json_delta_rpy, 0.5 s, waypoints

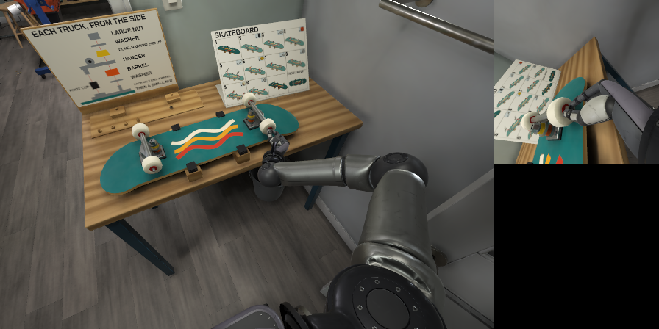R 587 -344 103, 100 -5 -1, -4 -91 -41, 2, tips 15 28 105, 14 49 105, 5 37 52, -8 36 47. Base. Head -25 52. Camera 119 -34 636, 56 -26 -79, -42 -91 0

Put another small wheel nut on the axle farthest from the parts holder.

{"arm": {"position": {"x": 0.2, "y": 1.5, "z": 1.1}, "rotation": {"roll": 20.9, "pitch": -1.0, "yaw": 0.0}, "grip": 0.00, "thumb": {"thumb_x": 1.0, "thumb_y": 12.0, "thumb_z": -4.0}, "index": {"index_x": 2.0, "index_y": -12.5, "index_z": -4.7}, "middle": {"middle_x": 0.0, "middle_y": 0.1, "middle_z": 0.8}, "ring": {"ring_x": 0.0, "ring_y": 0.0, "ring_z": -0.1}}, "base": {"forward": -0.1, "left": 0.0, "turn_left": 0.0}}
